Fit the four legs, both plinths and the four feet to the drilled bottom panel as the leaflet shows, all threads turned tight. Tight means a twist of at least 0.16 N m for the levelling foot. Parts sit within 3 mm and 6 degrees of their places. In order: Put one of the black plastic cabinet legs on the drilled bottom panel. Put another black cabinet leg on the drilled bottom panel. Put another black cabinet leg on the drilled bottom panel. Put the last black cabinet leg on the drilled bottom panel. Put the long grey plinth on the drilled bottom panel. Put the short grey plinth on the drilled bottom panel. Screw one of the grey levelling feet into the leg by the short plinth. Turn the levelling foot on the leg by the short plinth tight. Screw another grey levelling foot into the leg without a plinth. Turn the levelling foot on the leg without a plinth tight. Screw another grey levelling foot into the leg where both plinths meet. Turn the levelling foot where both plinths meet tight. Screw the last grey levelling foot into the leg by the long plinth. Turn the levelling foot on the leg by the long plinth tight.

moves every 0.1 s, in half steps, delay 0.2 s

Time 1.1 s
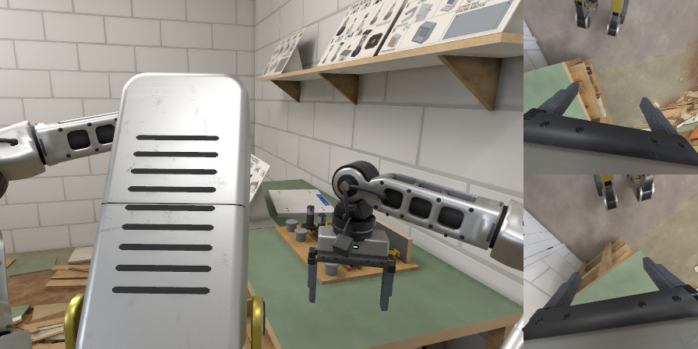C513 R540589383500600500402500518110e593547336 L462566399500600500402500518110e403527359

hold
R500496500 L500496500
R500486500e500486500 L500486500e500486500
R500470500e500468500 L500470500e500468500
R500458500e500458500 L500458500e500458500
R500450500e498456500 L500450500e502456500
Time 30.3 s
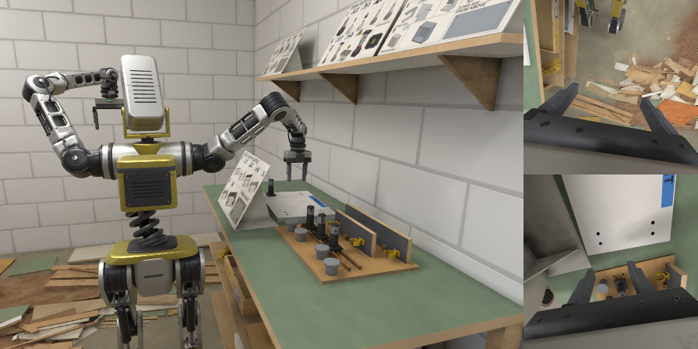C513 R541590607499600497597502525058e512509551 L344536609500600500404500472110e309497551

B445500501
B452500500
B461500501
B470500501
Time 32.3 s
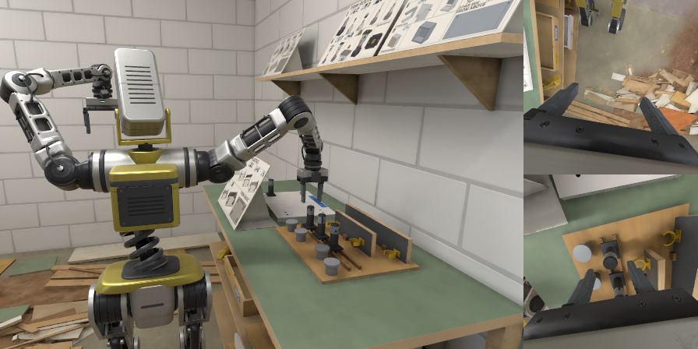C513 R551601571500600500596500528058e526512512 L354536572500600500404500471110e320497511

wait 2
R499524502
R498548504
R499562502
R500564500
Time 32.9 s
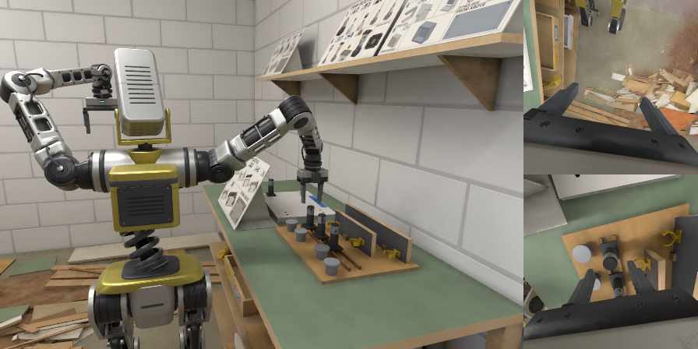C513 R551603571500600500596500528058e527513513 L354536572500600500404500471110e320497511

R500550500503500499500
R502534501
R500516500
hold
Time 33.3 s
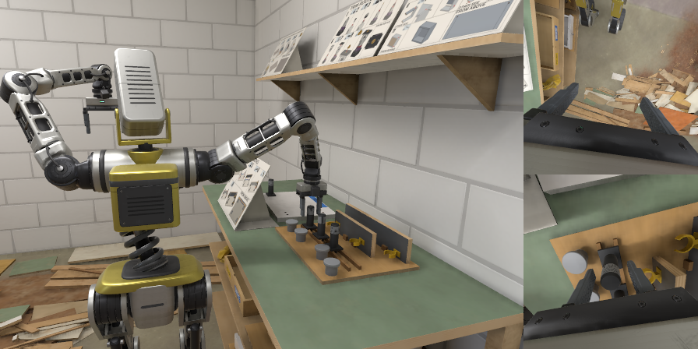C513 R551616572500600500596500528058e530518518 L354536572500600500404500471110e320497511

hold
R500500500500500500460
R500500500500500500460
R500500500500500500460
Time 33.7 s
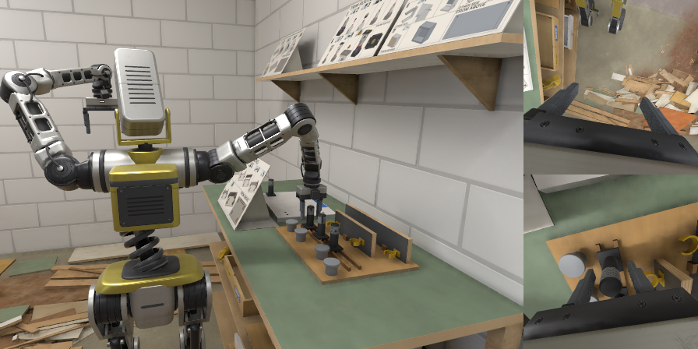C513 R551618572500600501596500528058e531518518 L354536572500600500404500471110e320497511

R500500500500500500472
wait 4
R499500502
hold
hold
hold
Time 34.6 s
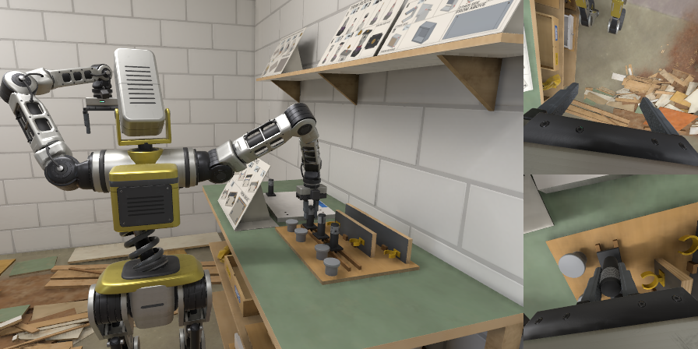C513 R550618572500600501596500528028e531518518 L354536572500600500404500471110e320497511

R500472500
R500442500
R500416500
R500404504497500501500
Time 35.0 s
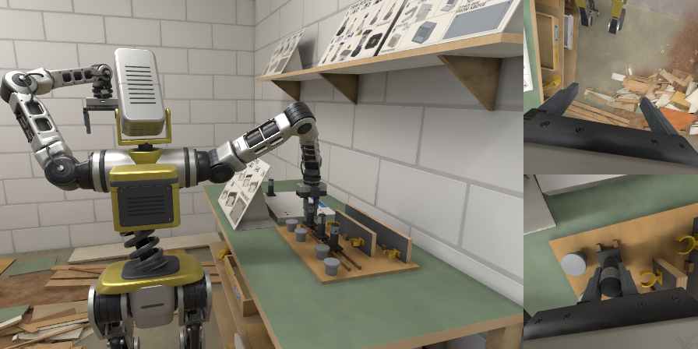C513 R551614572500600501596500528028e530517517 L354536572500600500404500471110e320497511

R507404521
R514418543
R520450571500502500500
R527482592500504500500
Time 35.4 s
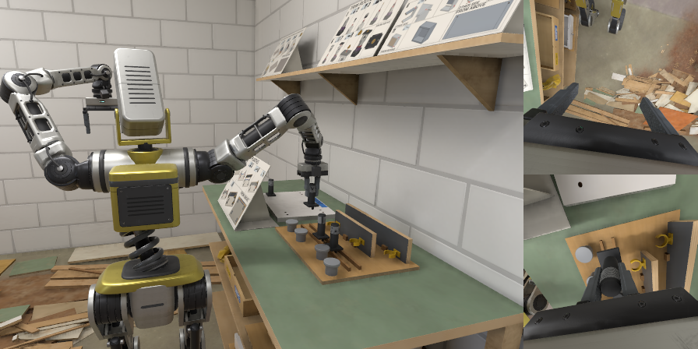C513 R552592577500600500596500528028e526511515 L354536572500600500404500471110e320497511

R532498601500504500500
R530502596
R523502574501502498500
R516502553501504498500
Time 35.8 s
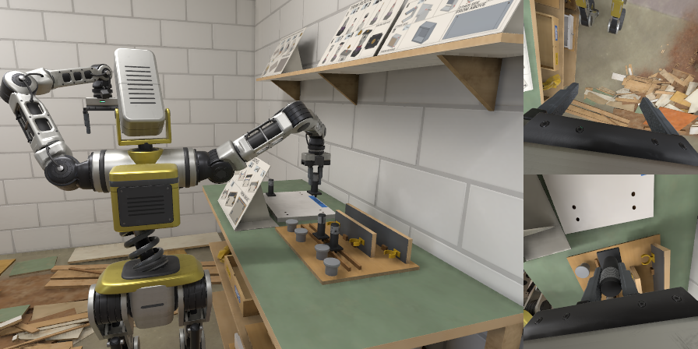C513 R558589597499600499597501526028e531519533 L354536572500600500404500471110e320497511

R509500527
hold
hold
hold
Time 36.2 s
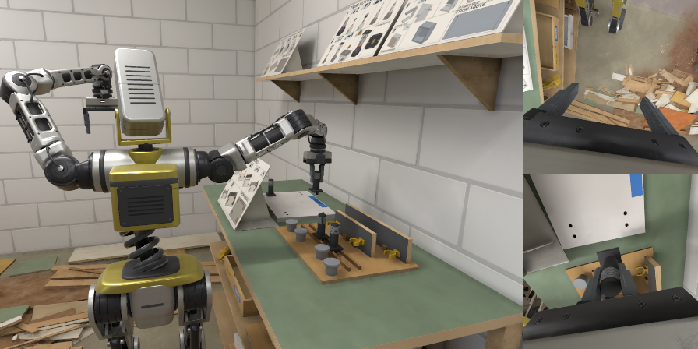C513 R560590604500600499597500524028e531523540 L354536572500600500404500472110e320497511

B501500500
B505500500
B513500500
B523500500
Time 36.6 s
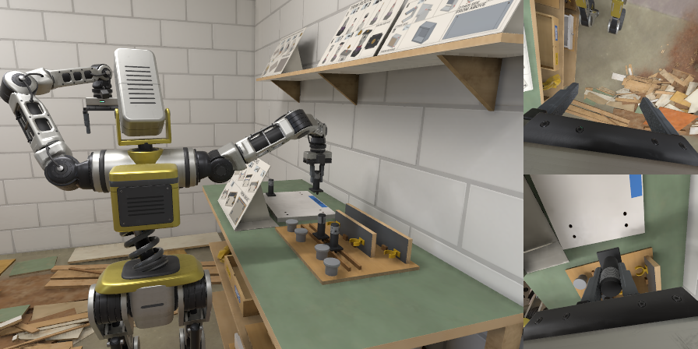C513 R560589605500600500597500524028e531523540 L354536573500600500404500471110e320497511

B532500500
B540500500
B547500500
B553500500
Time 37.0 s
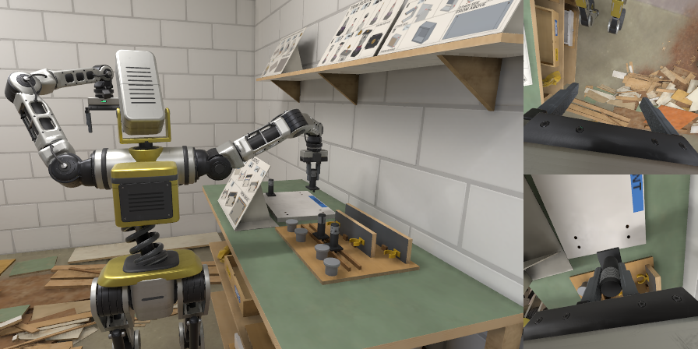C513 R556589618500600500597500524028e527523553 L350536586500600500404500471110e316497524

B558500499
B563500499
B566500500
B567500500
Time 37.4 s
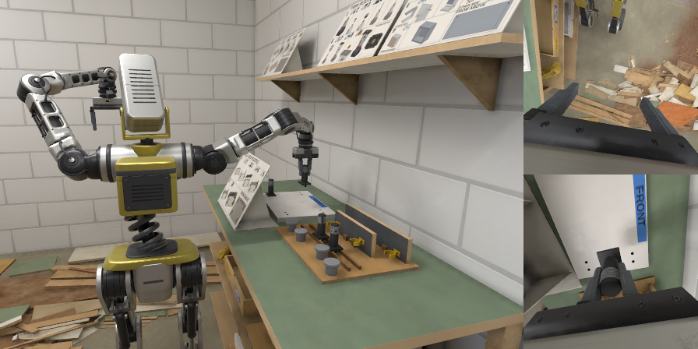C513 R549589642500600500597500524028e520523577 L343536610500600500404500472110e309497549

B567500500
B566500500
B564500500
B561500499
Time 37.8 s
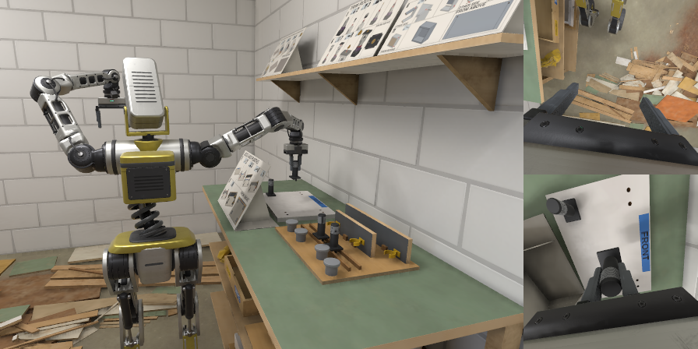C513 R542589667500600499597500524028e514523599 L335536636500600500404500472110e302497570

B556500499
B550500500
B543500500
B536500500
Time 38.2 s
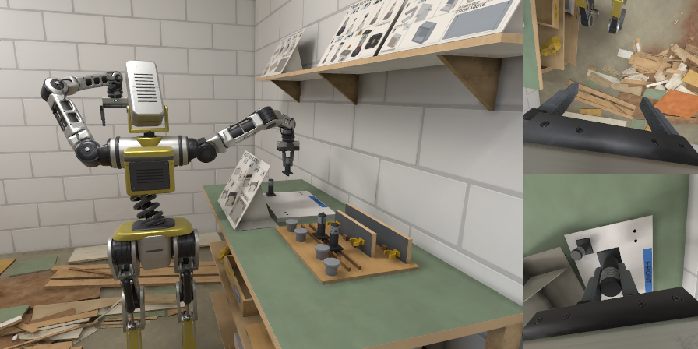C513 R535590692500600499597500524028e506523625 L328536661500600500404500472110e295497597

B527500500
B518500500
R501498498502500501500 B509500500
hold
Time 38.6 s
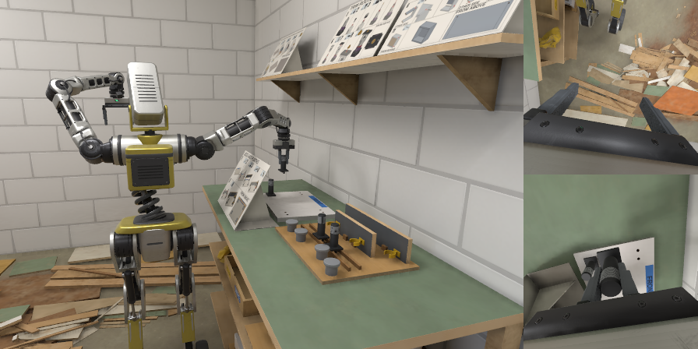C513 R530590707500600499597500524028e501523641 L324536675500600500404500472110e290497612

hold
hold
hold
R504500500
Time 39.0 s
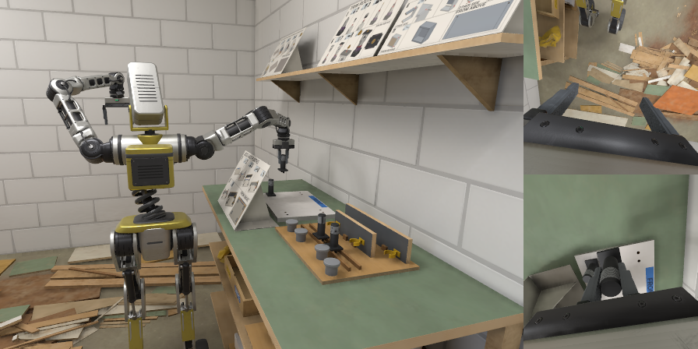C513 R530589707500600500597500524028e501523643 L324536676500600500404500472110e290497615

R527500491
R553500480500502500500
R579500472500504500500
R592506468
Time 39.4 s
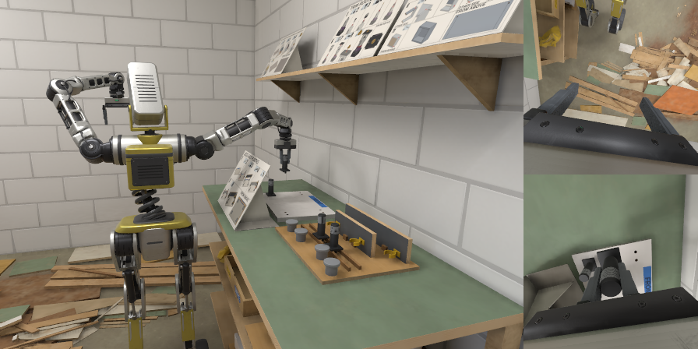C513 R534589706500600500597500524028e501524643 L324536676500600500404500472110e290497614

R584530471498502499500
R565558477499502497500
R536578487
R512582495
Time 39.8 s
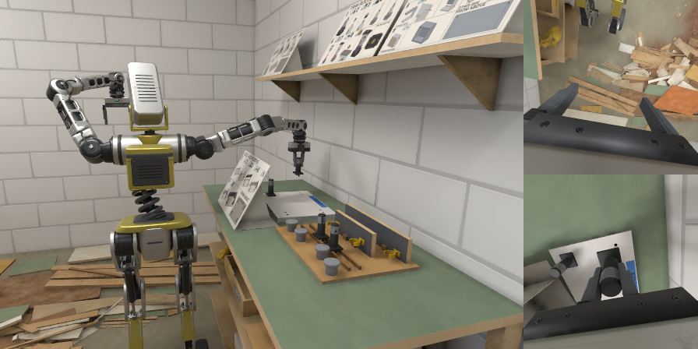C513 R552594700499600500598501521028e504533646 L324536676500600500404500472110e290497615

R500564500500500500500
R499540502
R500520500
hold
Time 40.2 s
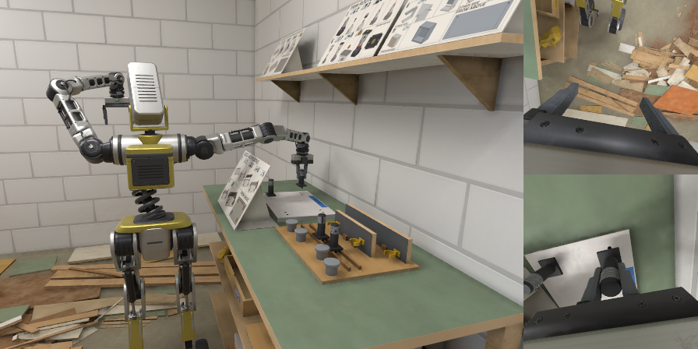C513 R555610699500600500598500521028e506543647 L324536676500600500404500472110e290497615

hold
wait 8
R501500498
hold
hold
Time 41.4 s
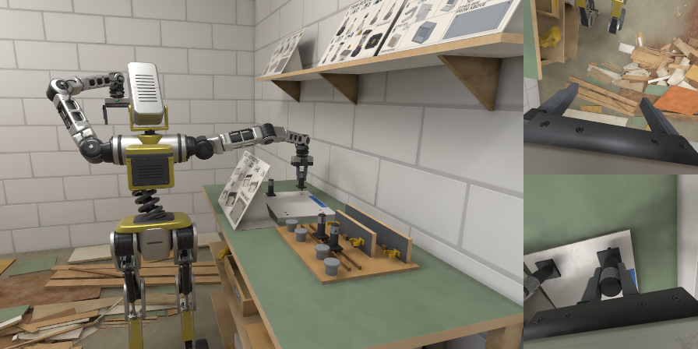C513 R555611699500600500598500521028e506543647 L324536676500600500404500472110e290497615

hold
R501516498
R501530498
R500532500503502499500
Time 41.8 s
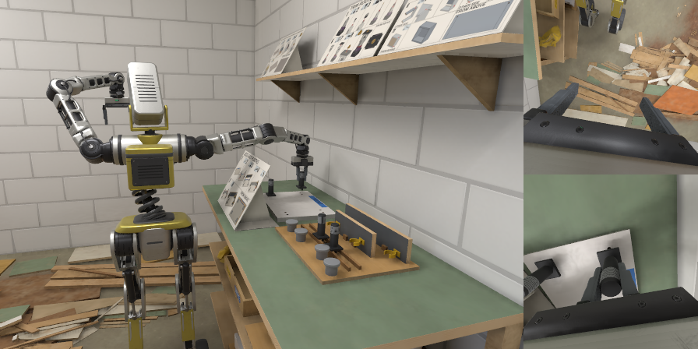C513 R555611698500600500598500521028e506543647 L324536676500600500404500472110e290497615

R502526501
R500522500500500500500
R501524498
R501516498
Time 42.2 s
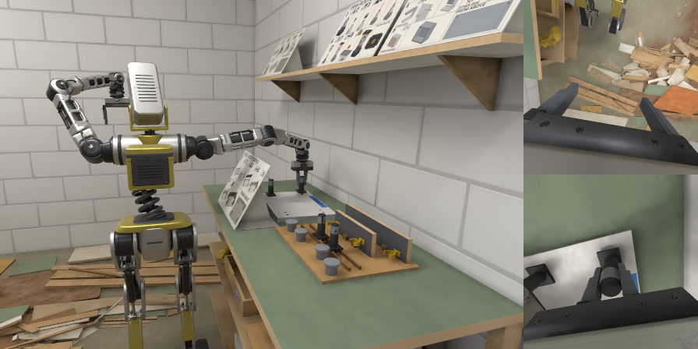C513 R555618698500600501598500520028e507546648 L324536676500600500404500472110e290497615

hold
hold
R501506498500500500513
hold
hold
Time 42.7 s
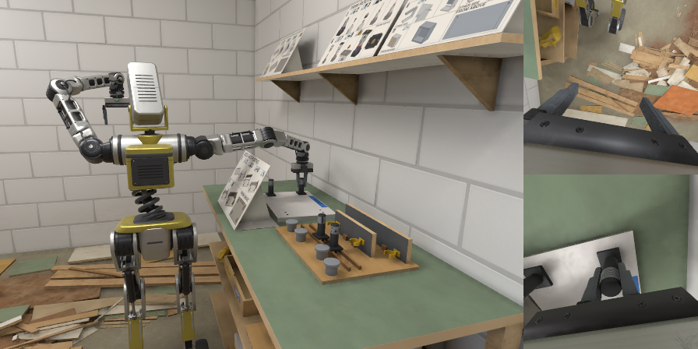C513 R556620698500600501598500520028e507547648 L324536676500600500404500472110e290497615

hold
R499494502
R499476502
R500452500498500499500
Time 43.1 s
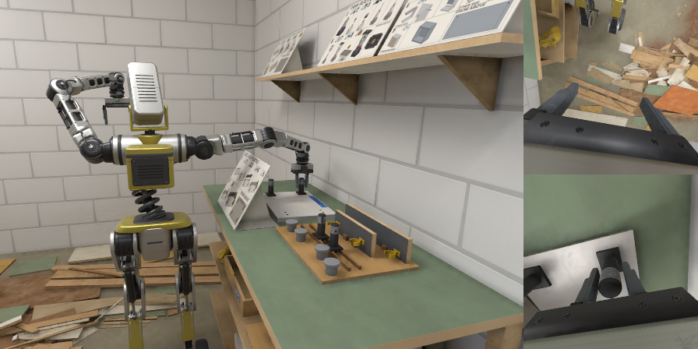C513 R556621698500600501598500520041e507547648 L324536676500600500404500472110e290497615

R500428500
R498412499
R500408500
R500412500499500502500
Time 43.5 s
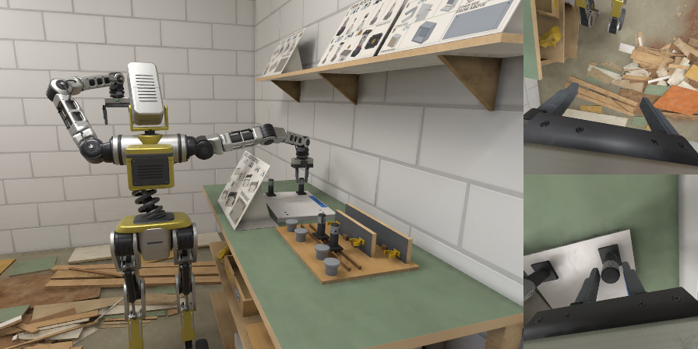C513 R556611698501600500598499520041e506542647 L324536676500600500404500472110e290497615

R500432500
R500454500
R498478499
hold
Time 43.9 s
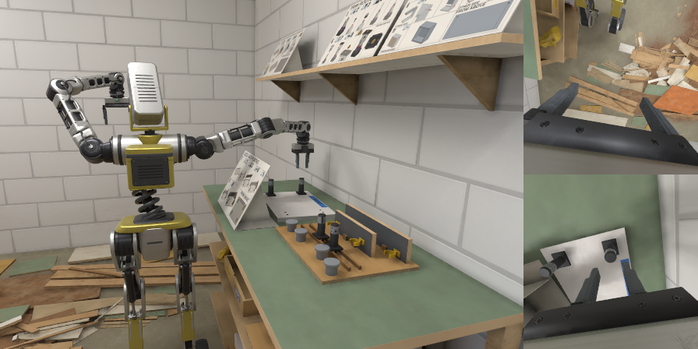C513 R556591698500600500598500520041e504535648 L324536676500600500404500472110e290497615

R500500500
hold
hold
B499500500
B496500500
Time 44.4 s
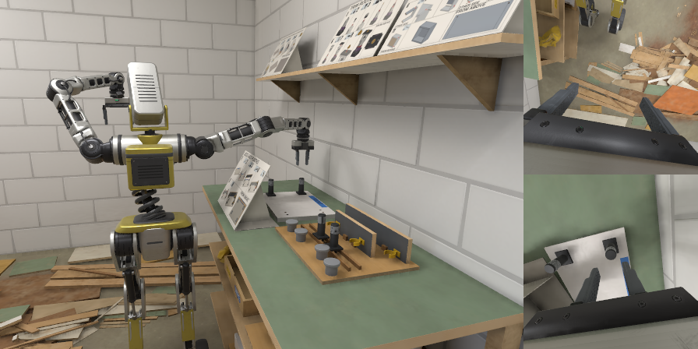C513 R555589698500600500598500521041e504535648 L324536676500600500404500472110e290497615

B490500500
R501500498 B483500500
B476500500
B469500500
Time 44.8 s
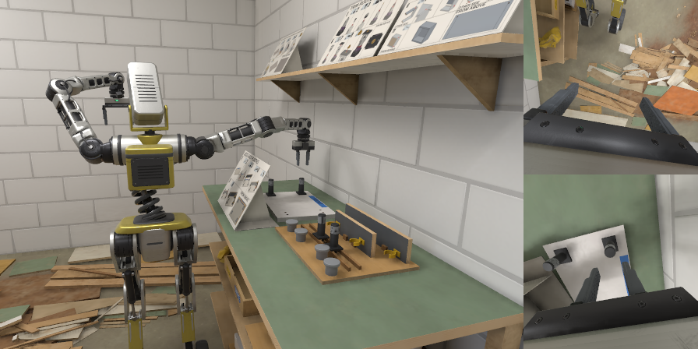C513 R556589696500600500598500520041e504535646 L324536674500600500404500472110e290497613

B463500500
B457500500
B452500500
B447500500
